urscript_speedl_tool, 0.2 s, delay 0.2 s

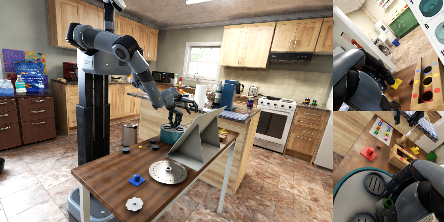R 82 343 1040, 1 100 0, 76 -1 65, 16, tips 16 30 123, 25 63 124, 6 63 124, -13 42 57. L 233 295 1252, 42 90 -2, -89 42 19, 29, tips 17 -24 124, 26 -70 125, 6 -69 124, -13 -40 66. Camera 451, 2 24 97, 100 -9 0

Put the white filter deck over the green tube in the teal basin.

speedl(in_tool([-0.002, -0.002, 0.023, 0.00, 0.00, 0.00]), a=5) # right
rq_move(251) # right
set_thumb([0.000, 0.000, 0.000]) # right
set_index([0.000, 0.000, 0.000]) # right
set_middle([0.000, 0.000, 0.000]) # right
set_ring([0.000, 0.000, 0.000]) # right
speedl(in_tool([0.000, 0.000, 0.000, 0.00, 0.00, 0.00]), a=5) # left
rq_move(176) # left
set_thumb([0.000, 0.000, 0.000]) # left
set_index([0.000, 0.000, 0.000]) # left
set_middle([0.000, 0.000, 0.000]) # left
set_ring([0.000, 0.000, 0.000]) # left
